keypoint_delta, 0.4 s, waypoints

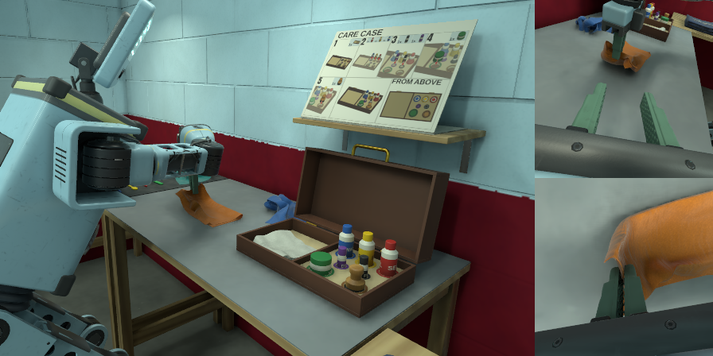R -264 415 1384, 7 99 -8, 66 -11 -74, 4. L -473 353 1491, 83 25 -50, -52 1 -85, 41. Base. Camera 477, 1 25 97, 100 -3 0

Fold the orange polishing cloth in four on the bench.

R525474471489498512484503518 L500500499 B500500500
